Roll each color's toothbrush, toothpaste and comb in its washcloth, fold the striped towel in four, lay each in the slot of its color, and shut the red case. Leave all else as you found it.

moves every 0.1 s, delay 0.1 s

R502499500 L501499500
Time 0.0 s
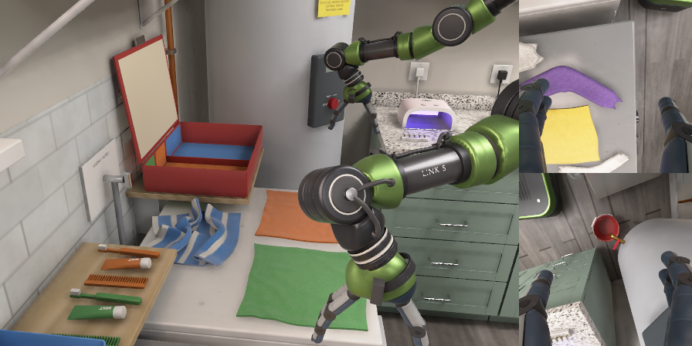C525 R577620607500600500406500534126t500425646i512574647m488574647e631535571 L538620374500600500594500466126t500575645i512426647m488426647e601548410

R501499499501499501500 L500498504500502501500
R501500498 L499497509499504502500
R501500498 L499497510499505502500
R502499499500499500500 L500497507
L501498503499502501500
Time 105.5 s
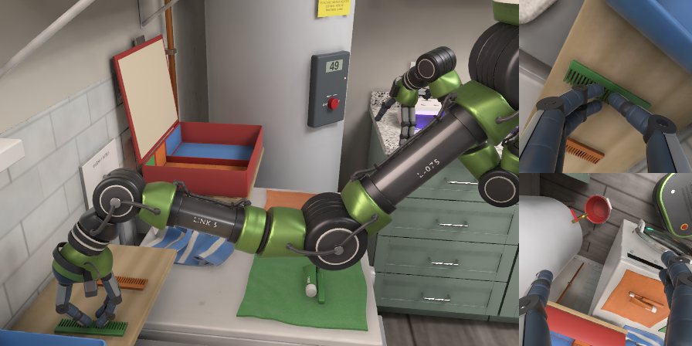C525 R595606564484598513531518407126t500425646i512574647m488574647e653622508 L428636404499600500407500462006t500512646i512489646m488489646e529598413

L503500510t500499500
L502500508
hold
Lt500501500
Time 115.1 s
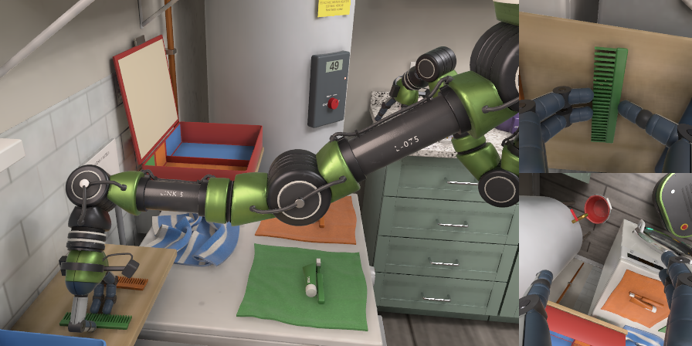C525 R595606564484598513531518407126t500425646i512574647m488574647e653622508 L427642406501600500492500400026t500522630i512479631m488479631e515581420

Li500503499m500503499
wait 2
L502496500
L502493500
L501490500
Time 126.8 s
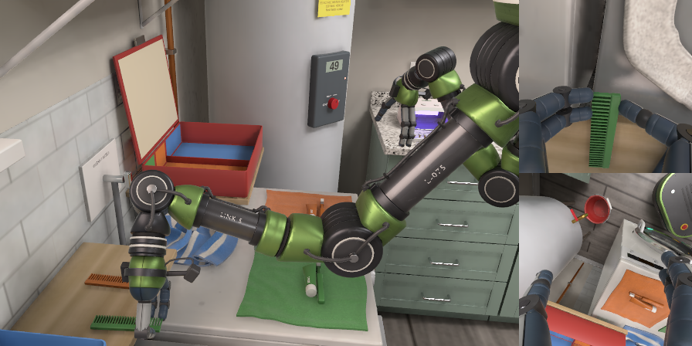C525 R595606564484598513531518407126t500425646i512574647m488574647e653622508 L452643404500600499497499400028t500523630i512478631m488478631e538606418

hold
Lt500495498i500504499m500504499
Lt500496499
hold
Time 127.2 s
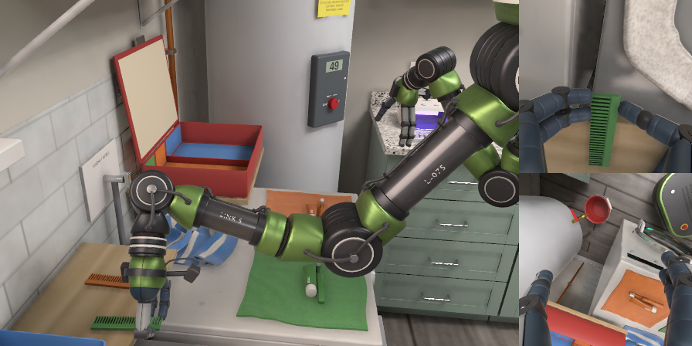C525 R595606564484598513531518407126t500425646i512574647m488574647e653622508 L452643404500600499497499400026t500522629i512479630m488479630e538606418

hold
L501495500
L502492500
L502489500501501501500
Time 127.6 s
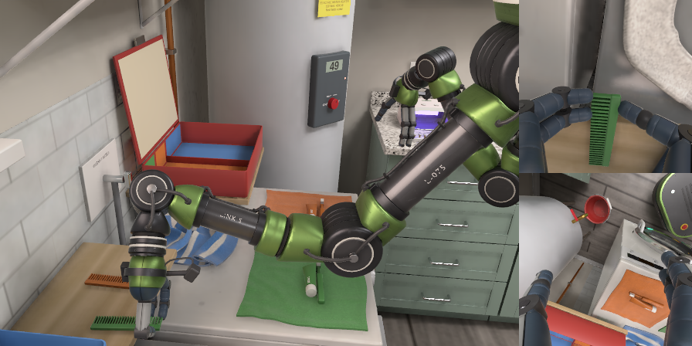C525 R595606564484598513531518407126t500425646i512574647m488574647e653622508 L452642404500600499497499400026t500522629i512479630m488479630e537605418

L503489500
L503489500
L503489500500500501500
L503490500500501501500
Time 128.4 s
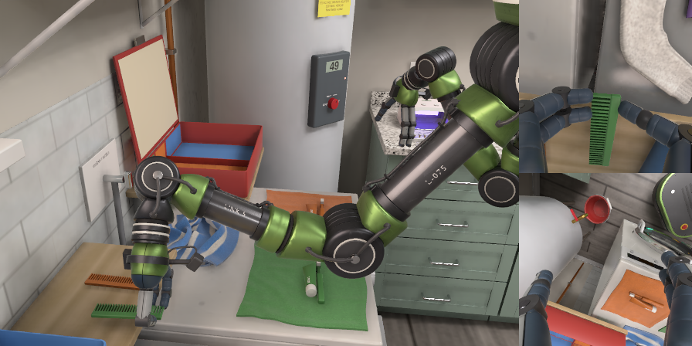C525 R595606564484598513531518407126t500425646i512574647m488574647e653622508 L454636404497600500495500400026t500522629i512479630m488479630e539606418

L507496501500504501500
L510496503500506501500
L513497505499508501500
L516497506499511502500
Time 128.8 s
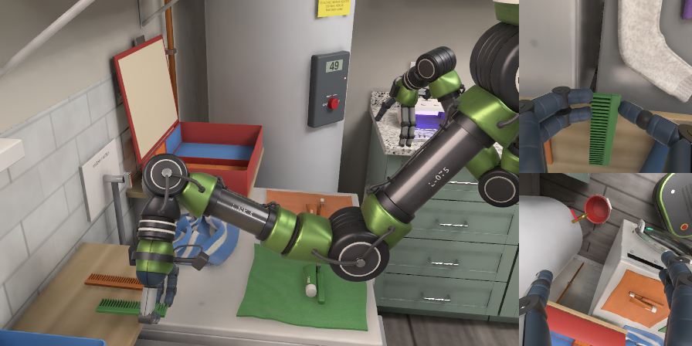C525 R595606564484598513531518407126t500425646i512574647m488574647e653622508 L456635405496600500489500401026t500522629i512479630m488479630e542609418

L518497508499513502500
L521497509499515502500
L523498510499517501500
L525498511499518501500
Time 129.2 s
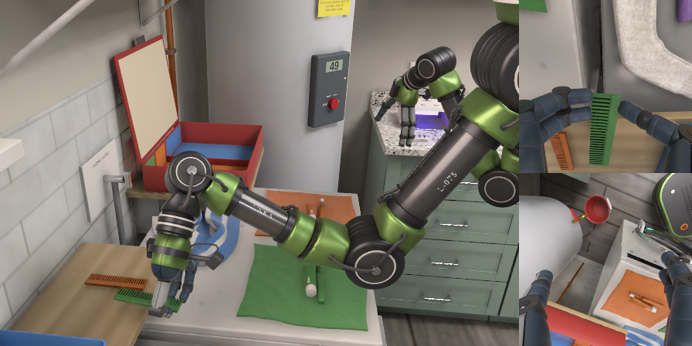C525 R595606564484598513531518407126t500425646i512574647m488574647e653622508 L463634408494600500472498404026t500522629i512479630m488479630e550614419

L526498511499519501500
L527497512500520502500
L527497513500520502500
L528498513500520502500
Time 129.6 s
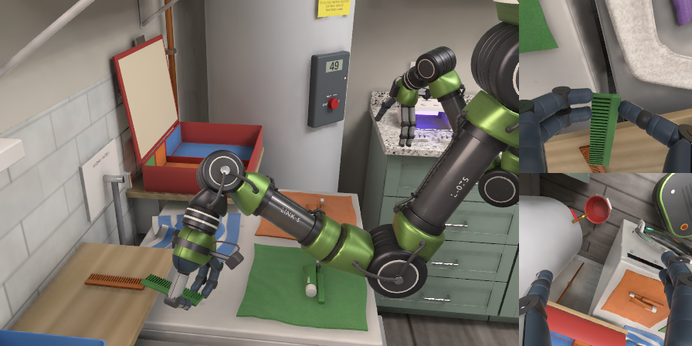C525 R595606564484598513531518407126t500425646i512574647m488574647e653622508 L472634412492600501450497414026t500522629i512479630m488479630e561618419

L528499513500520501500
L528499512500520501500
L528498512500520501500
L528499512500519501500
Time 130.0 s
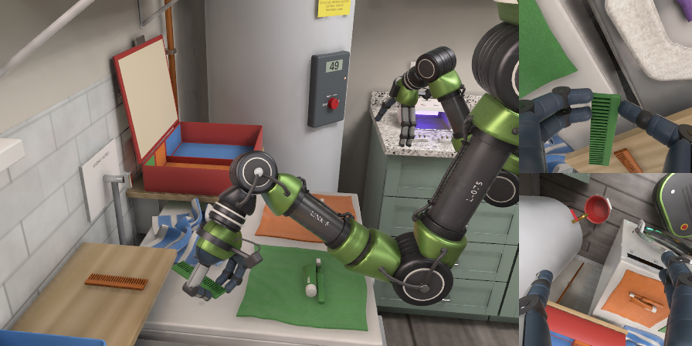C525 R595606564484598513531518407126t500425646i512574647m488574647e653622508 L481634416491600502431496428026t500522629i512479630m488479630e573622419

L527499512500518501500
L527500512500516500500
L527500512500516499500
L529501512500516498500
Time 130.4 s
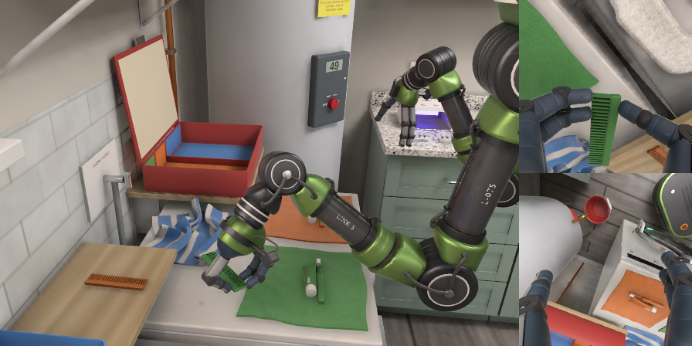C525 R595606564484598513531518407126t500425646i512574647m488574647e653622508 L490634421491600504417495444026t500522629i512479630m488479630e583624418

L531502513500517498500
L533503514500518497500
L534504515500518497500
L534504515500518496500
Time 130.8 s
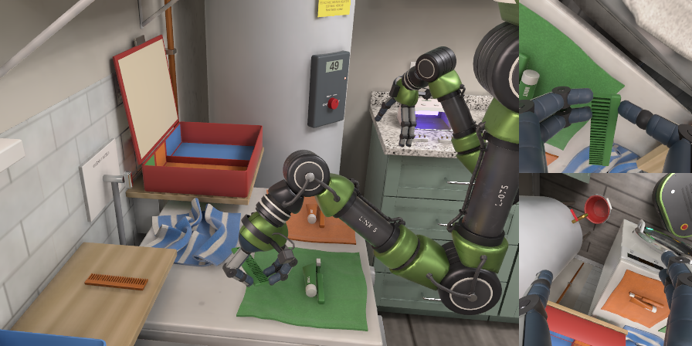C525 R595606564484598513531518407126t500425646i512574647m488574647e653622508 L501635426495600505407497463026t500522629i512479630m488479630e593624416

L534505515499518496500
L533505515499518496500
L532506514499517496500
L530506513499516496500
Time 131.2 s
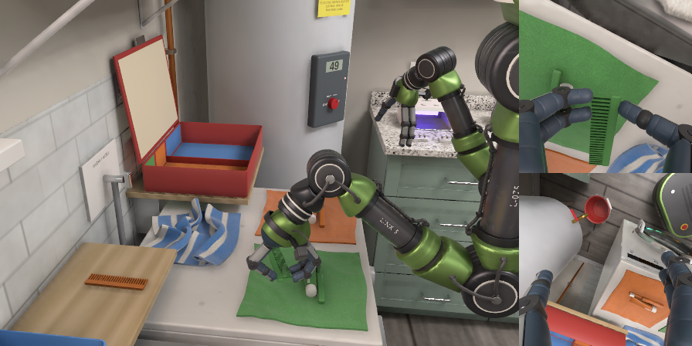C525 R595606564484598513531518407126t500425646i512574647m488574647e653622508 L513637431501600504401501484026t500522629i512479630m488479630e603624414

L528507512498514496500
L525507511498512496500
L522506509499510497500
L518506506499508498500
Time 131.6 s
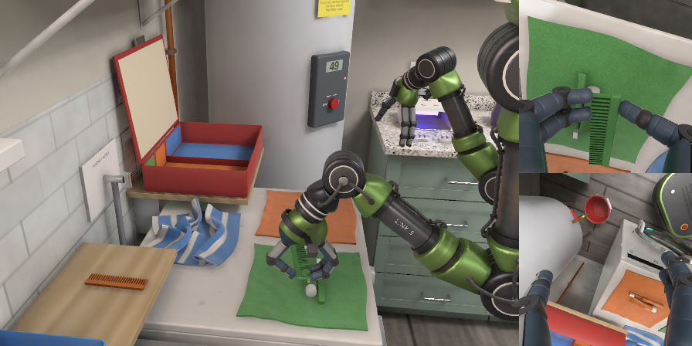C525 R595606564484598513531518407126t500425646i512574647m488574647e653622508 L522639435506600501400506500026t500522629i512479630m488479630e609623411

L514506505500506498500
L509506503500504498500
L506506502
L505506500500502499500
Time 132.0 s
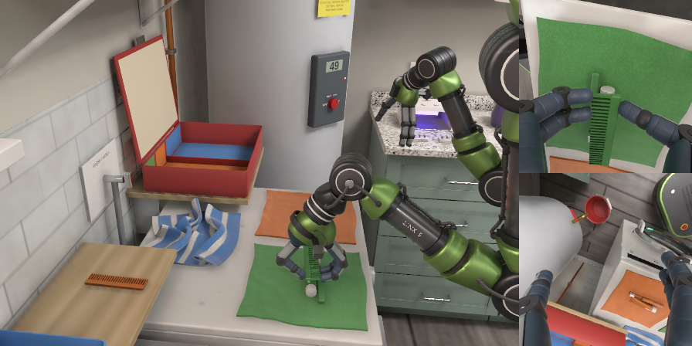C525 R595606564484598513531518407126t500425646i512574647m488574647e653622508 L526641437508600500400508505026t500522629i512479630m488479630e612622409

L505506500
L504506500
L503506500500501500500
L503507500
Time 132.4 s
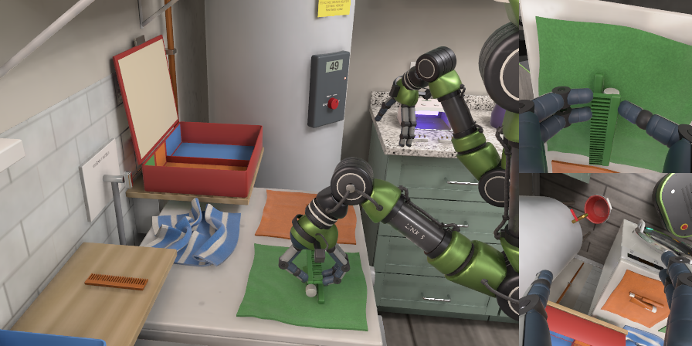C525 R595606564484598513531518407126t500425646i512574647m488574647e653622508 L527644437508600500401508507026t500522629i512479630m488479630e614622409

L503507500500501499500
L502507500
L501506500
L501504499
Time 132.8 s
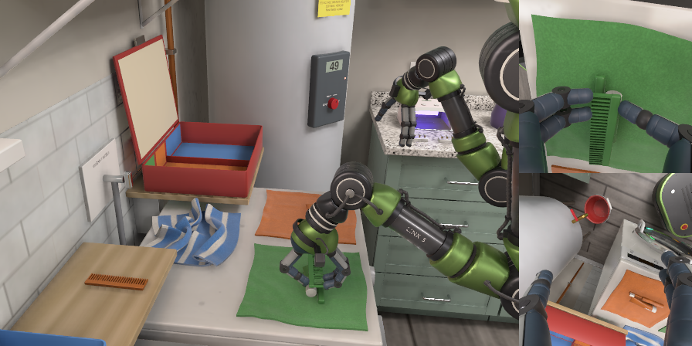C525 R595606564484598513531518407126t500425646i512574647m488574647e653622508 L528646437509600499401509508026t500522629i512479630m488479630e615621408

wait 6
L500500499
hold
hold
hold
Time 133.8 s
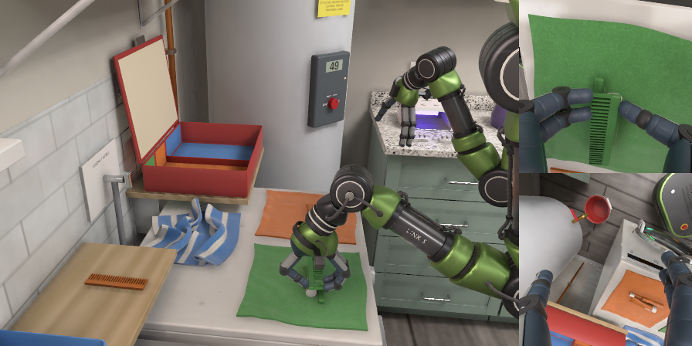C525 R595606564484598513531518407126t500425646i512574647m488574647e653622508 L527647437509600499401509508026t500522629i512479630m488479630e615621408

L500501500
L500502501500500501500
L500502501
L500502500
hold
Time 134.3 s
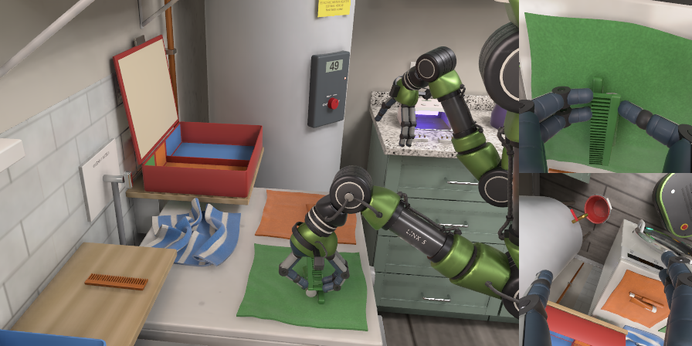C525 R595606564484598513531518407126t500425646i512574647m488574647e653622508 L527648437509600499401509508026t500522629i512479630m488479630e616621408

hold
hold
Lt500497499i500502499m500503499
L501499500t500499500i500501500m500501500
Lt500501500i500499500m500499500
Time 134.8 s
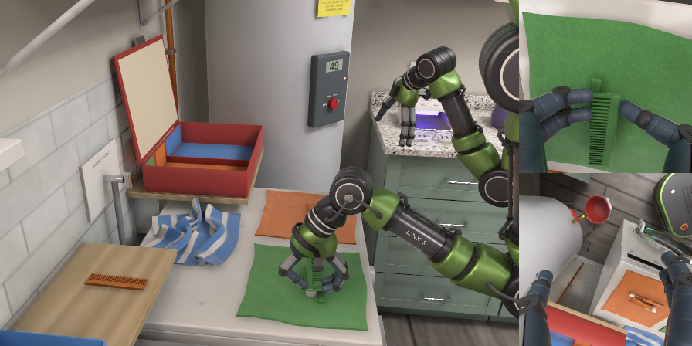C525 R595606564484598513531518407126t500425646i512574647m488574647e653622508 L527648437508600499401509508027t500522629i512479630m488479631e616621408

Lt500502500i500498500m500498500
Lt500503500i500496500m500496500
Lt500504500i500495500m500495500
Lt500505500
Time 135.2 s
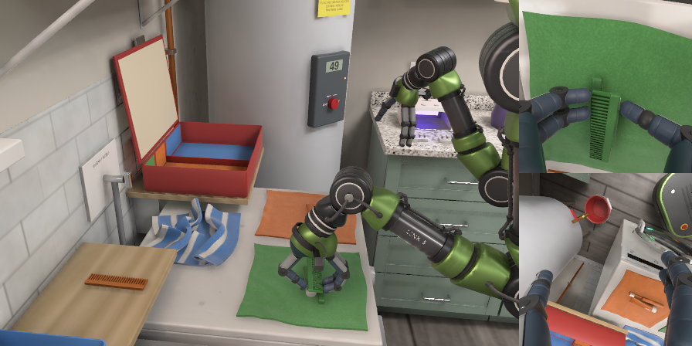C525 R595606564484598513531518407126t500425646i512574647m488574647e653622508 L527648437508600499401509508034t500525629i512475631m488475631e616621408

hold
hold
Li500499500
hold
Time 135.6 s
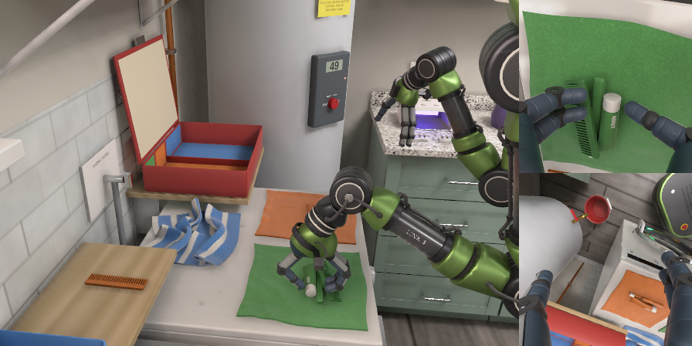C525 R595606564484598513531518407126t500425646i512574647m488574647e653622508 L527648437508600499401508508039t500529629i512473631m488473631e616621408

hold
hold
hold
L500494499
L500489499500499501500
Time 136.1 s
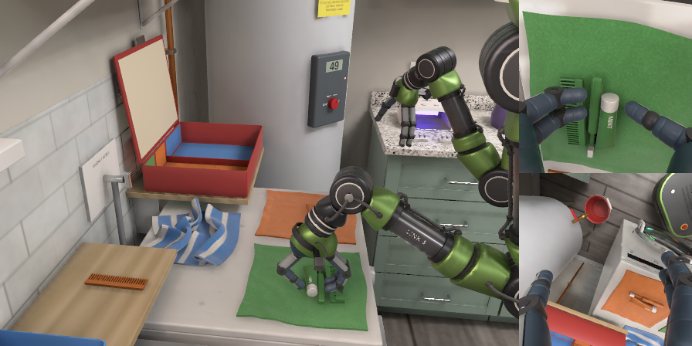C525 R595606564484598513531518407126t500425646i512574647m488574647e653622508 L527648437508600499401509508040t500529629i512472631m488473631e615621408

L499485499
L498486499500499501500
L496486499500499501500
L495487499500499502500
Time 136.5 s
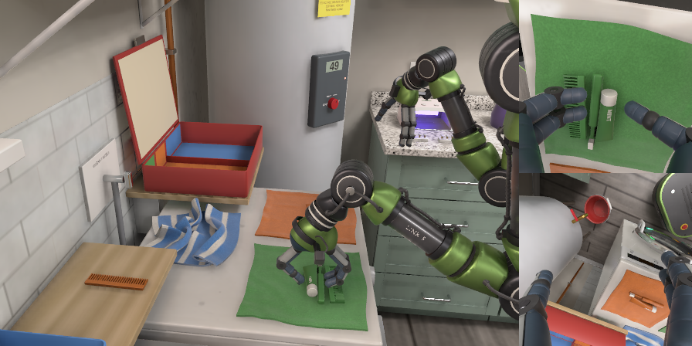C525 R595606564484598513531518407126t500425646i512574647m488574647e653622508 L526643437507600499400507507040t500529629i512472631m488473631e613622409

L495487500500498502500
L495489499
L493490499500497501500
L490491498501496502500
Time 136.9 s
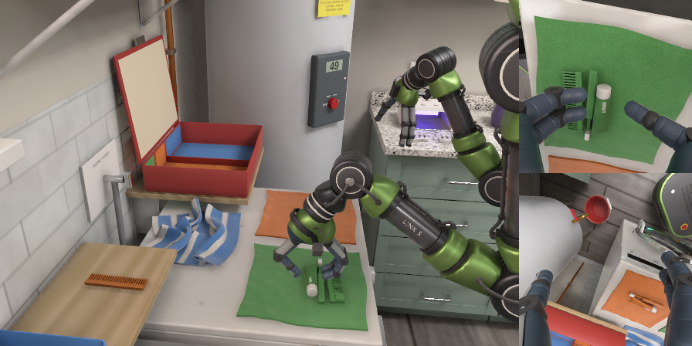C525 R595606564484598513531518407126t500425646i512574647m488574647e653622508 L524639437506600500400506505040t500529629i512472631m488473631e610623410

L487491498501495503500
L484491497501494503500
L480491497501492503500
L476492496502490503500
